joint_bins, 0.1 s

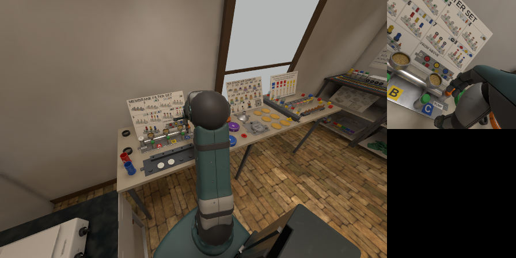R joints 28 20 107 15 0, 572 -260 148, 1 -1 -100, 88 -48 1, 50, tips 15 14 125, 24 80 126, 7 79 125. Torso joints 549. Base. Head -38 41. Camera 7 121 709, 60 -47 -65, -62 -79 0

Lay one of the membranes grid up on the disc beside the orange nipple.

132 118 143 123 127 134 128 128 128 128 128 128 128 128 128 128 128 128 128 128 128
